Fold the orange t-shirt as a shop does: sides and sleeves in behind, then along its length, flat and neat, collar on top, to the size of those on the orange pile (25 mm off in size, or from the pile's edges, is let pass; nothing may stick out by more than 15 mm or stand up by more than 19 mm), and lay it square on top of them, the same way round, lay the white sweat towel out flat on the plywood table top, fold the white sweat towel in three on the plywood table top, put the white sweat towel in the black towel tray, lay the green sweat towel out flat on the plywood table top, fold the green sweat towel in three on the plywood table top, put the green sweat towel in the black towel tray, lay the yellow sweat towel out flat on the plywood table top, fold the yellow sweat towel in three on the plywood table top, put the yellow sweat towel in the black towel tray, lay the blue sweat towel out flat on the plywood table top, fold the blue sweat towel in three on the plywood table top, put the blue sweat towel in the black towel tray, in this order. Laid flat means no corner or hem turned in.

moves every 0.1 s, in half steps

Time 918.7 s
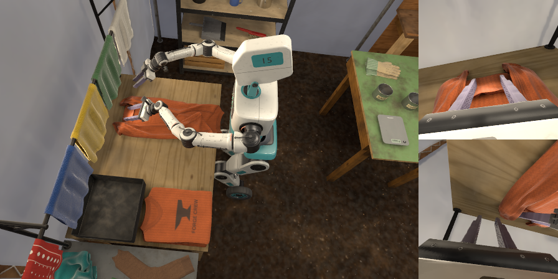C563 R401856520432572487519500402040e514815562 L392873476416553512514500599069e491817409

hold
L500504500
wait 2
L500506500497500499500
L497508499497500499503
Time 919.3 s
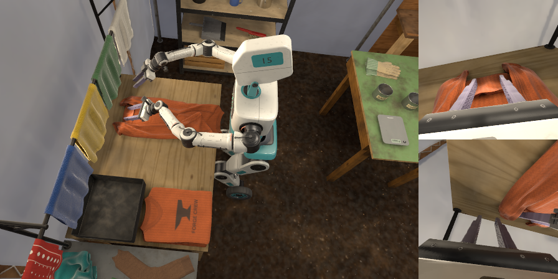C563 R401856520432572487519500402040e514815562 L392873476416553512514500599066e492817409

hold
L499510498
L499510498499500496497
hold
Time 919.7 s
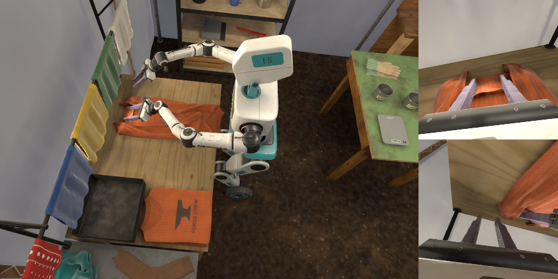C563 R401855520432572487519500402040e514815562 L392873476416553512515500599068e492817409

hold
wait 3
L497510497
L492510497497500499503
L488510496
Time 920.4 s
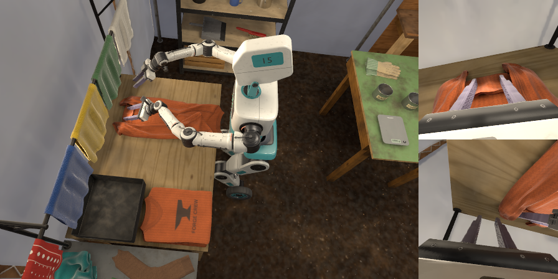C563 R401855520432572487519500402040e514815562 L391873476416553513515500599066e492817410

L486510497
L484510498
L484512498
L483512496499502498497
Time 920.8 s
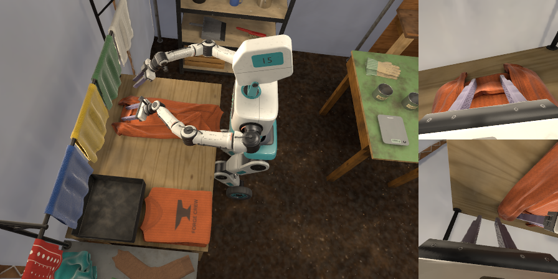C563 R401855520432572487519500402040e514815562 L388873476416553513515500599069e492817413

L483512496
L481512497497500499509
L481512497
L481512495497500499500
